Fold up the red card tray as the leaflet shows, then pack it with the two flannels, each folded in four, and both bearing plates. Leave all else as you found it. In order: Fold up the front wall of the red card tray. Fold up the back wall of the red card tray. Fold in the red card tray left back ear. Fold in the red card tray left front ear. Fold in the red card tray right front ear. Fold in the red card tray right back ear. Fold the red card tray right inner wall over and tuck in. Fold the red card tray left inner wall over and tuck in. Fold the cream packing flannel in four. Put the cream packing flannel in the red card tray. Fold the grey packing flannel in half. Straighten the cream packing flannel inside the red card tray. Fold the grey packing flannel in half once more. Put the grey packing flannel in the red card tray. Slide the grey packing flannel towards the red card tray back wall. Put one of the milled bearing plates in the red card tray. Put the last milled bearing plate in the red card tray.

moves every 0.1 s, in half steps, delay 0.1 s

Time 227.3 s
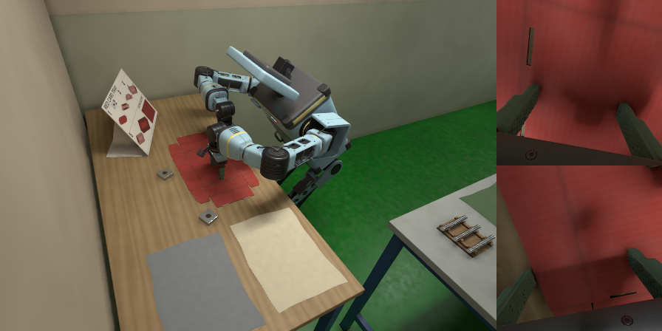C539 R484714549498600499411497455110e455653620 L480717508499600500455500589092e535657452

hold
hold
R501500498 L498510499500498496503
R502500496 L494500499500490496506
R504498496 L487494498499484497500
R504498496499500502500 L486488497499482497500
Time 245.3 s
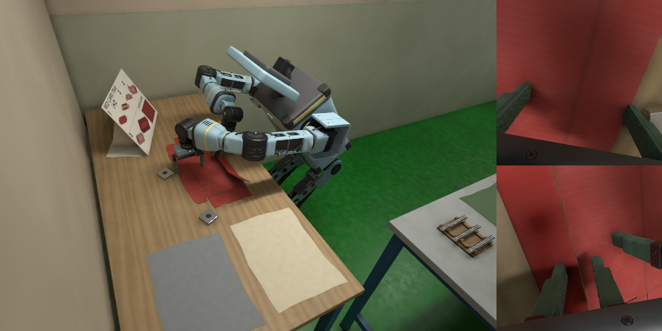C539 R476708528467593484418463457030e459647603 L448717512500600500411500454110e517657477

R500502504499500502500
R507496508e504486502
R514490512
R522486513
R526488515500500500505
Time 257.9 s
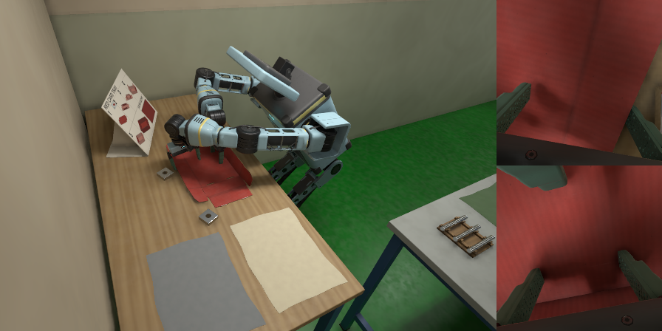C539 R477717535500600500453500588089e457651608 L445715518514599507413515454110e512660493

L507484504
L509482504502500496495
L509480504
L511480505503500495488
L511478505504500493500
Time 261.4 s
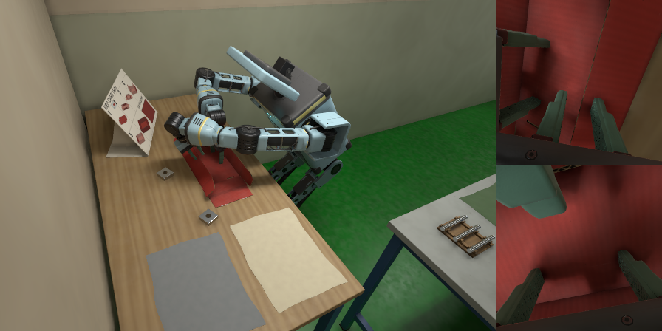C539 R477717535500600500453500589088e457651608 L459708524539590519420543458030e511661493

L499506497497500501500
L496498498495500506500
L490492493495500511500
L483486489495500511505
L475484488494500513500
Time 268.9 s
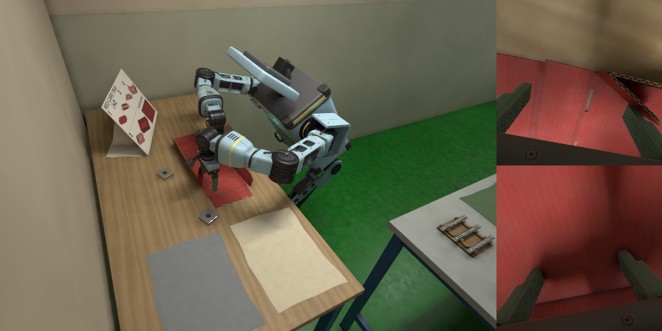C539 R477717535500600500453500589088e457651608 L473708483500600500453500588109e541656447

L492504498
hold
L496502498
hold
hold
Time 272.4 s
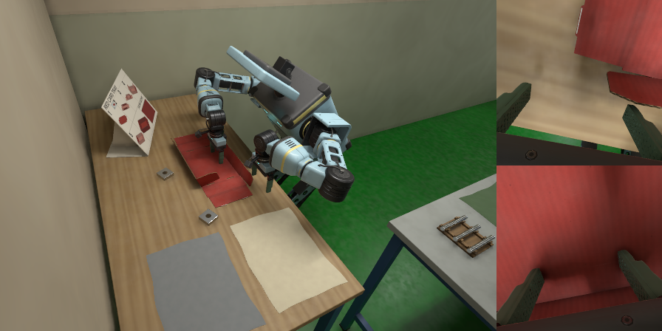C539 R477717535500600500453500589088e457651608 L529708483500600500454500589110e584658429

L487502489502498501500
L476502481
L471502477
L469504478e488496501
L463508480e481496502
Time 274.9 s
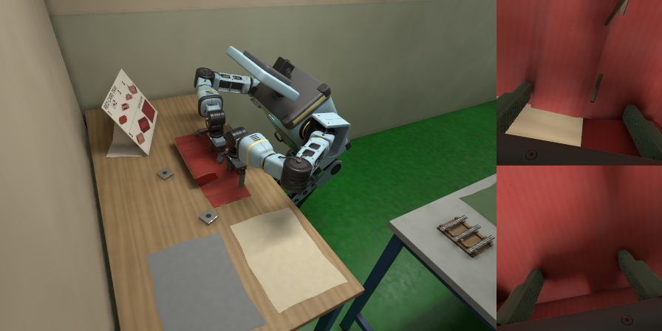C539 R476717535500600500455500589088e457651608 L501715499500600500453500588109e552658440

hold
hold
L500502500
hold
L493502492501502498500
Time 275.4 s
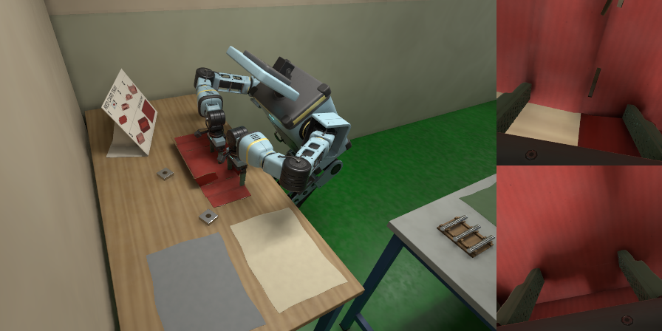C539 R476717535500600500455500589088e457651608 L502715499500600500453500588109e552658440

L483500480501504498500
L479502470498504499500
L484502461
L491502455
L498500454
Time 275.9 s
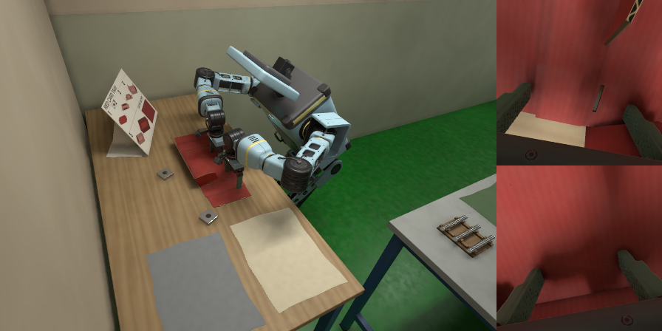C539 R476717535500600500455500589088e457651608 L498715494500600500455500589110e553658439

L506500456
L512498457
L519496462
L524494465e541494485
L525488472e538492487
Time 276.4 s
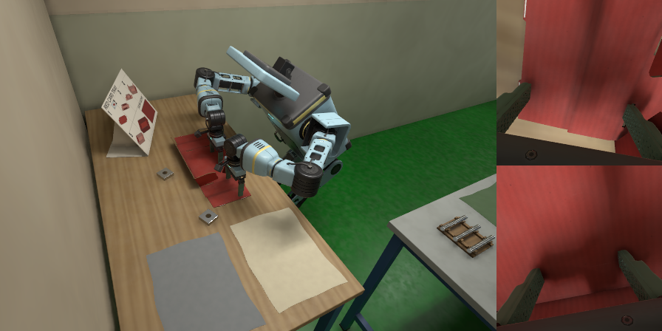C539 R476717535500600500455500589088e457651608 L501715482500600500455500589110e562659435

L525480481501500498500e531488491
L517482488e521490495
L507492495
L501500498
hold
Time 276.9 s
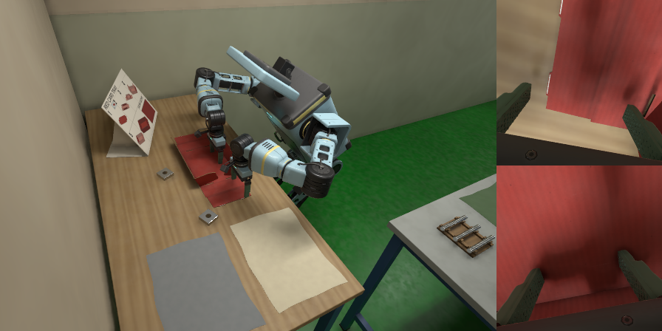C539 R476717535500600500455500589088e457651608 L507711478500600500455500589110e569657432

hold
R502506501 L496490498
R501486503 L495480497
R500464504500496500500 L495474497
R498448508500494500496 L496472498
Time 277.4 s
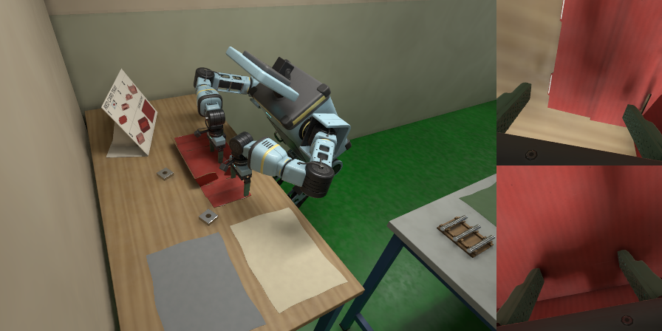C539 R476713535500600500454500589089e457650609 L506707477501600500455500589110e569656433

R495442515500490500500 L495472497
R492442521500488500496e503470526 L493474496501500503500
R491452527500484500500e503472530 L495476497
R492464530500480500497 L495480497500500500500
R492476530501480498500 L490482502
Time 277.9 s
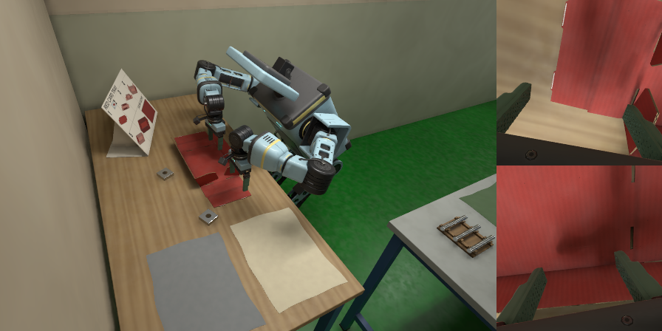C539 R475699542500600500442500582078e458643616 L504700476500600500455500589110e569653433

R495484529501480498496 L486482506
R496490531500478500500 L481484511
R497492532500476500496 L476484517500500500495
R497492532500474500500 L471486523
R498492535500474500496 L467488526500500500497
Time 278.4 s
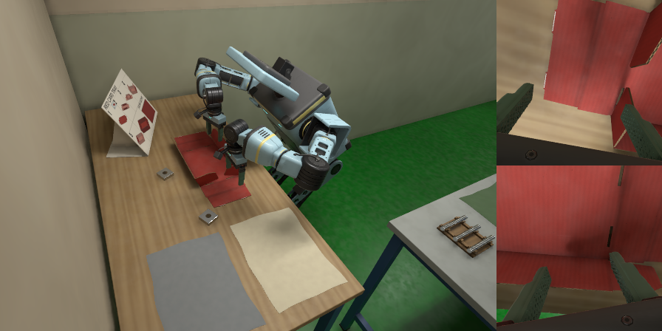C539 R474696550501600500426501567070e457644625 L498695480500600500455500589105e562651436

R500494536502472501500 L468492529e461486521
R502494537502470501496 L469494531e466486519
R502494537500470500500 L471498530
R503496535501470498495 L473500531500500500495
R505498534501470498500 L472502533
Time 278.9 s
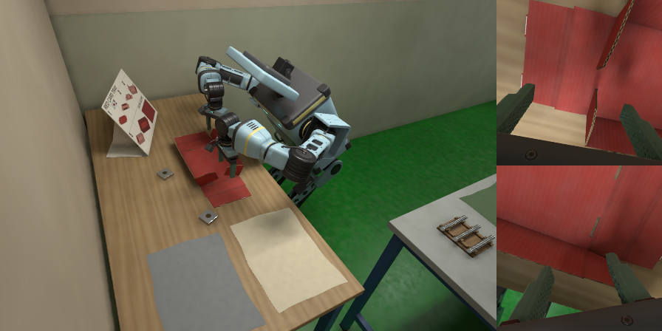C539 R474694559500600500411500546058e457645632 L491694488500600500455500589097e554648441

R505498534500470500497e505500531 L471502535
R506498532500470500500 L473504536
R507500530500470500496 L475506537500500500495
R507502530500468500500 L475506537
R507500530500466500496 L474506534
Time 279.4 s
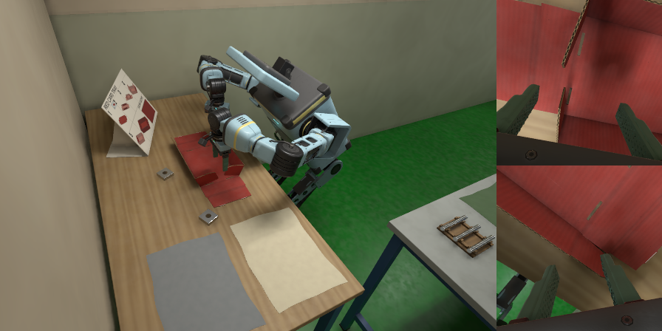C539 R476694568500600500402500518050e458646641 L484695498501600500455500589092e544648447

R512502530500464500500 L478506531
R513502529500464500496 L479506528
R512502530501464498500 L481508524
R512504530503466499497 L485510522e486496515
R512506526500468500500e508500524 L488516519
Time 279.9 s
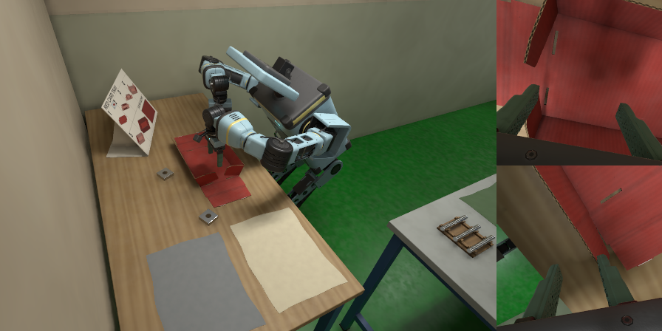C539 R479695577501600500401501484039e459649649 L478697506500600500455500589092e536648453

R511506523500470500497e506504523 L488520514
R510504521500474500500e505506516 L489528513
R509506518500476500500 L492534512
R506506514500482500500 L494534508
R505508512500486500500 L496534504
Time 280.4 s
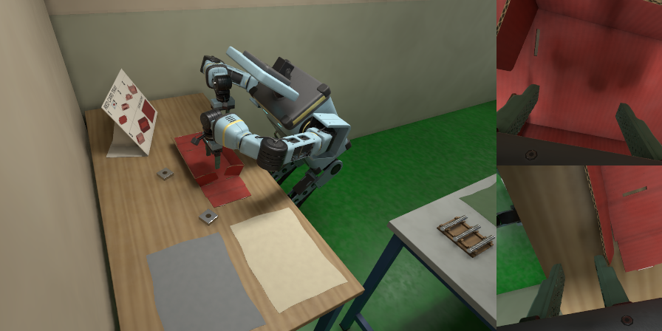C539 R482696583500600500409500458036e461651655 L475705510500600500455500589092e532651457

R503508508500490500500 L498532504
R502510505500494500500 L501528503
R501520503 L499524502
R500534500 L500524500
R498546499 L500524500
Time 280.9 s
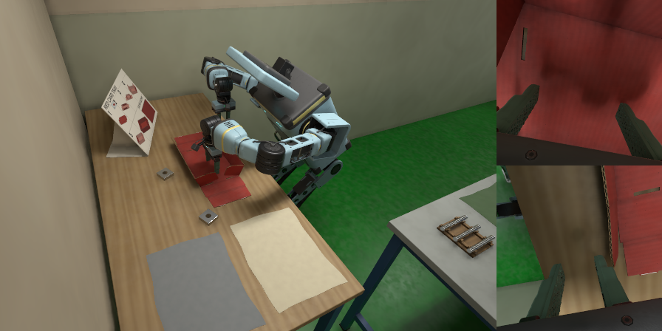C539 R483700584500600500412500453036e461653657 L475712510500600500455500589092e531654457

R498548499 L500522500
R500530500 L500512500
R502510501 L500504500
hold
R500500500
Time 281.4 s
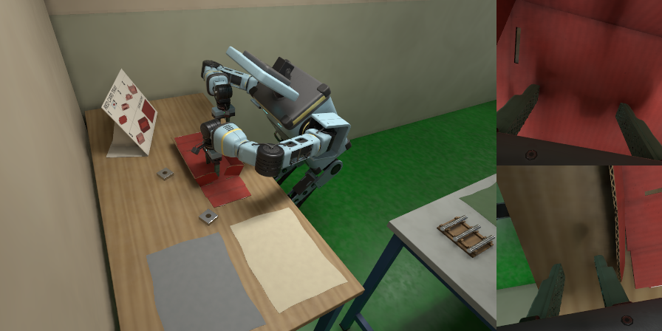C539 R482708584500600501411500454036e460658657 L475715510500600500455500589092e531657457

hold
hold
L502498501
hold
L502498501
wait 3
L500504500
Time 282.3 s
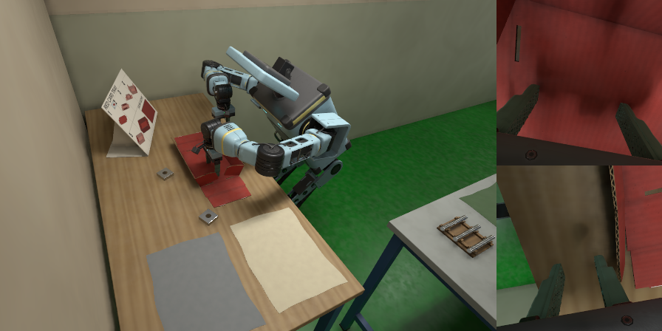C539 R482708584500600501411500454036e460658657 L475715511500600500455500589092e531657457

L500510500
L500514500
L500514500
L500512500
L500516500
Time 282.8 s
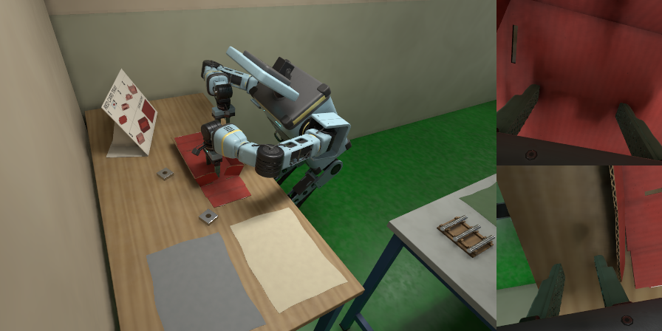C539 R482708584500600500411500454036e460658657 L475717511500600500455500589091e531658456

L501518498
L501520498
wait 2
R488502492 L500522500
R478502487501502498500
R473502487e497498496
R472502488498500499504e501496498
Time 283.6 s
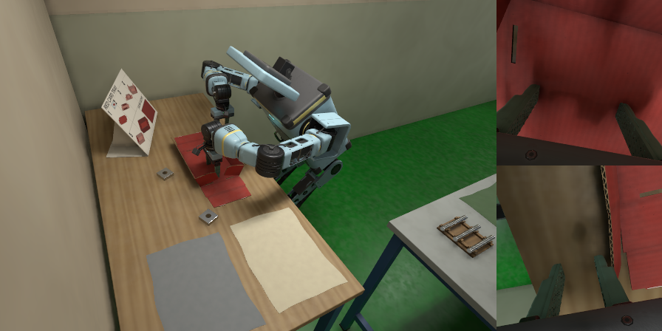C539 R480708583500600501411500454036e460658656 L475717511500600500455499589091e531658456

R474502485
R475502483500500500510
R478502478
R482502473500500500507
R488502470
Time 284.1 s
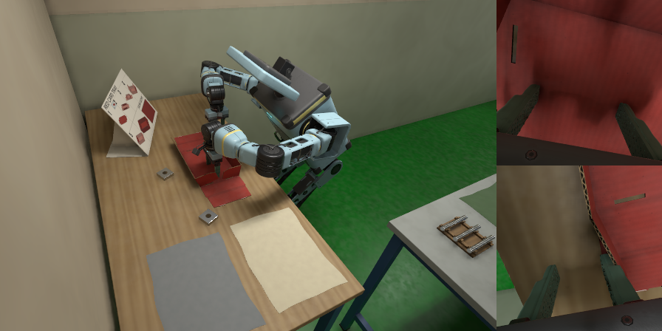C539 R474708578501600500411501454055e458658652 L475717511500600500455500589091e531658456

R493500465500500500507
R497500461
R502502461500500500516
R502502456
R497502452500500500497
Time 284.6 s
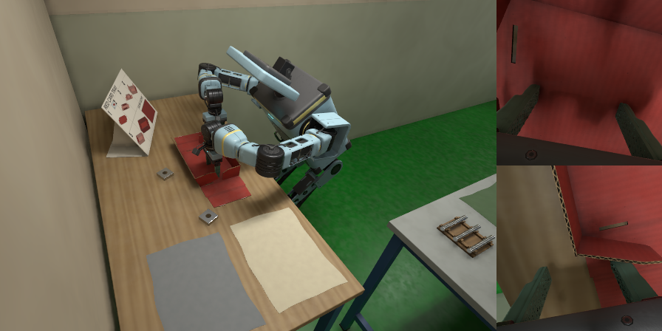C539 R473708569500600500411501454077e456658643 L475717511500600500455500589091e531658456

R501502453e494492454
R507500459500500500497e496488458
R512500463500500500497
R512500466500500500497
R512502470498500499497
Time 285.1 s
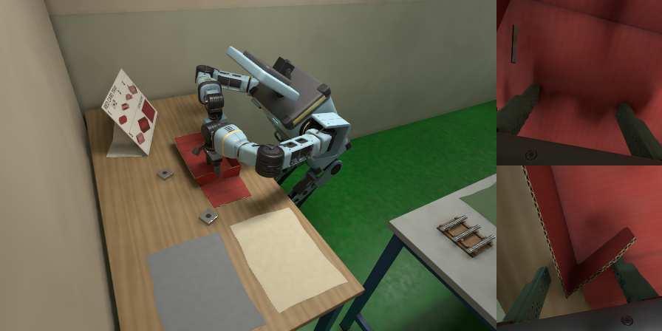C539 R474708558500600501411501455071e454656631 L475717511500600500455500589091e531658456

R512502475498500499497
R510502480500500500497
R511500483500500500497
R511500487500500500497
R508502493500500500497
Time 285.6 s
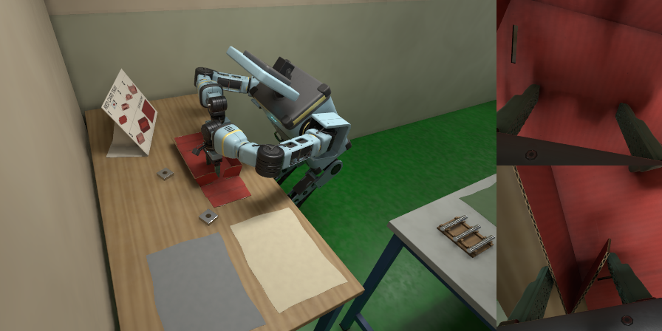C539 R478708551500600500411500455062e454656623 L475717511500600500455500589091e531658456

R504502497500500500497
R501502498500498500497
R498500499500498500497
R498500499501500498497
R498502499501500498497
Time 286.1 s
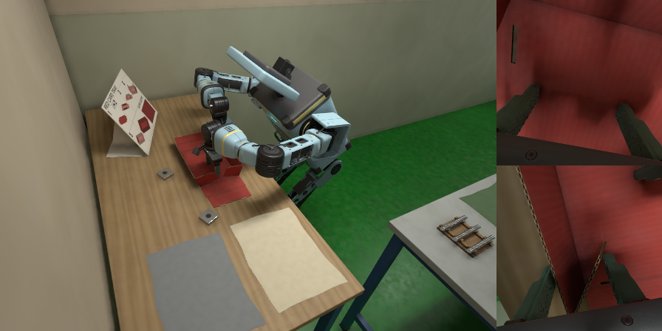C539 R479708550500600500411500454056e454656622 L475717511500600500455500589091e531658456

R498502499500500500497
R498502499500500500497
R498502499500500500497
R498502499500500500497
R498502499500500500490
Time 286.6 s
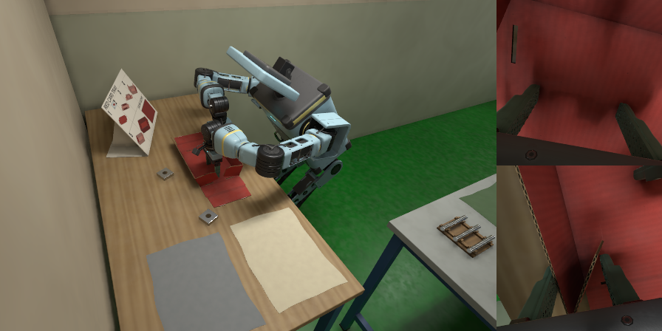C539 R479708550500600501411500454049e454656622 L475717511500600500455500589091e531658456

R496500498500500500490
R496500500500500500490
R497502501498500499490
R498502499501500498490
R498502499501500498500
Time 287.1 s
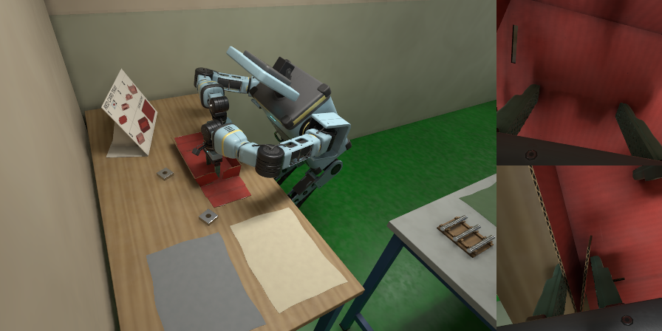C539 R479708550500600500411500454028e454656622 L475717511500600500455499589091e531658456

hold
R496502498500500500515
R490502502
R481502506499500502521
R472502515
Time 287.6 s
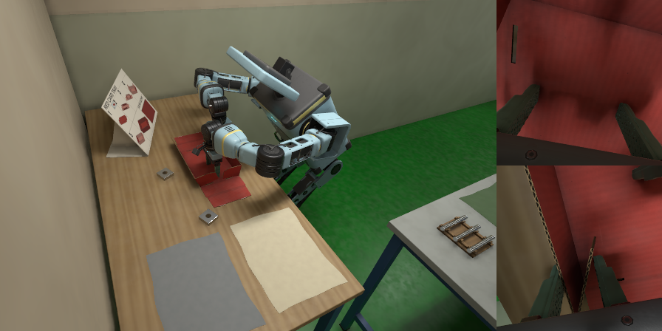C539 R479708550500600500411501454035e454656623 L475717511500600500455499589091e531658456

R469502522498500499510
R468500529
R472496533e503496539
R475492537e505490545
R480488537
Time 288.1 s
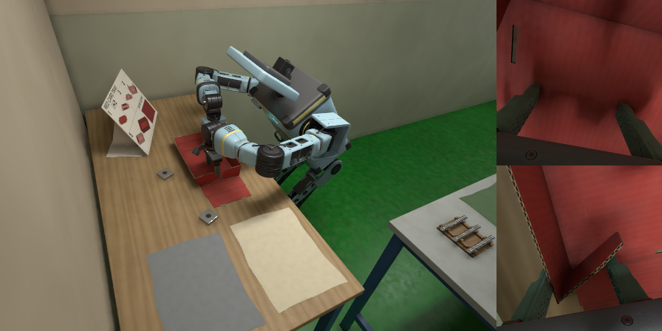C539 R471708558500600499411500455059e455656634 L475717511500600500455499589091e531658456

R485480539
R490474542 L501520498
R480470530 L501522498
R471472514
R461474503
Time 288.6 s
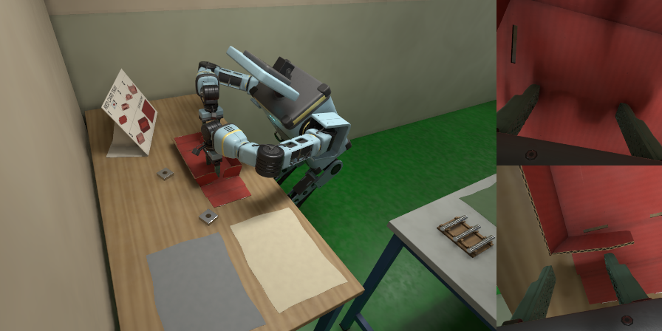C539 R466701568500600499411500455059e457654644 L475717511499600500455499589091e531658456

R453476499
R450484493
R448492488502500501495
R442496482e497492479
R436498477500500500490
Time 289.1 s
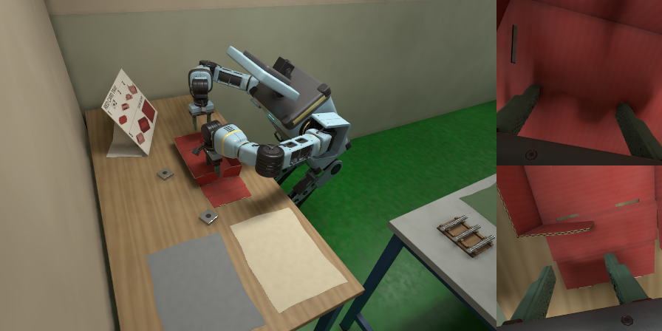C539 R455696568500600500411500454056e456654643 L475717511500600500455499589091e531658456

R432498471
R429500467499500502494
R428500464
R427500464500500500497
R427500462e497496443
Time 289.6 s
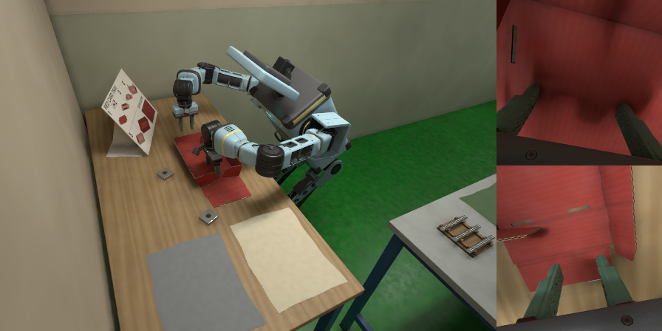C539 R435695559500600500411500454038e455654630 L475717511500600500455500589091e531658457

R427502462e501492440
R424504460
R424508460501500503497
R439514465
R457516474
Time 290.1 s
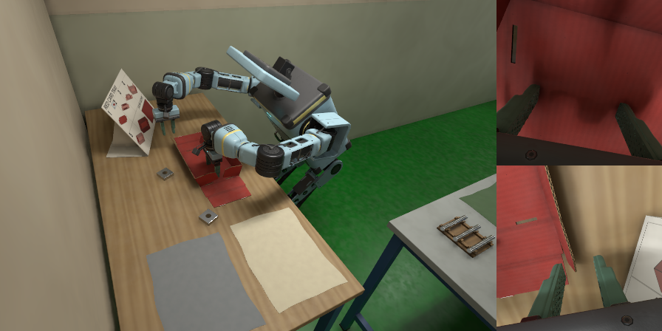C539 R415696549501600500411501454034e456654611 L475717511500600500455500589091e531658457

R476526486
R489538495
R496548498
R500550500
R500534500
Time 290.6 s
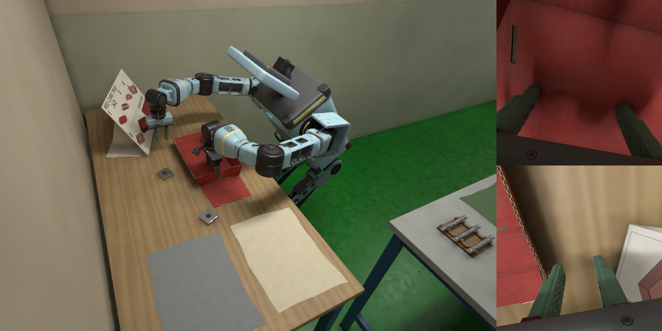C539 R411706547500600500411500454034e456659609 L475717511500600500455499589091e531658457

hold
hold
R498502499
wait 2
R496504498
hold
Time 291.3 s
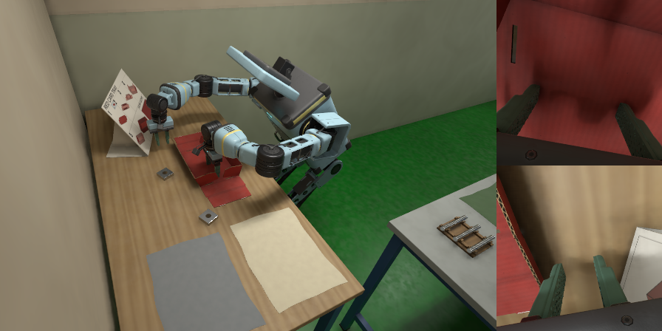C539 R411708547500600500411500454034e455660609 L475717511500600500455499589091e531658457

hold
hold
R509502504e498494517
R519500512500502500500e497490534
R521500517
R522500515498500499505
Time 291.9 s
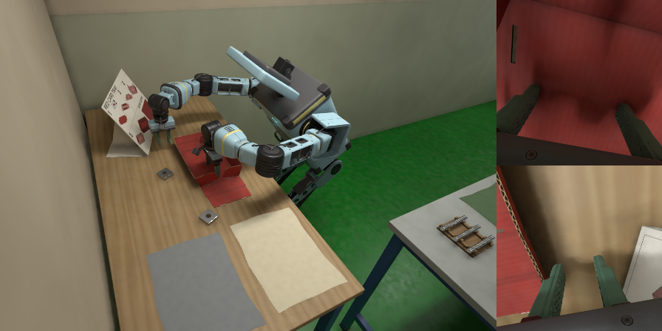C539 R413709549500600500411500455034e455659612 L475717511500600500455499589091e531658456

R523502512
R524504510500500500511
R525504504
R528504498501500498506
R529502490
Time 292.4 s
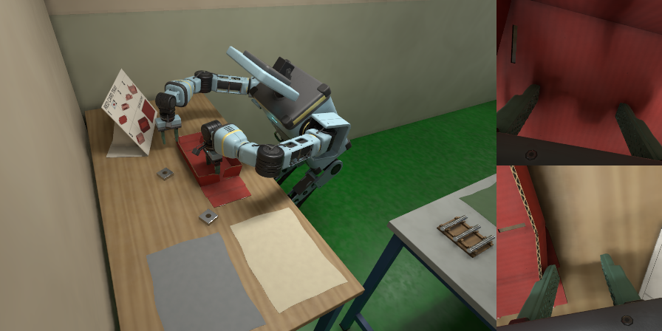C539 R421708551499600499411499455055e454659620 L475717511500600500455499589091e531658456

R529502486500500500507
R529502477
R529502474500500500516
R534502472
R537502474501500498494
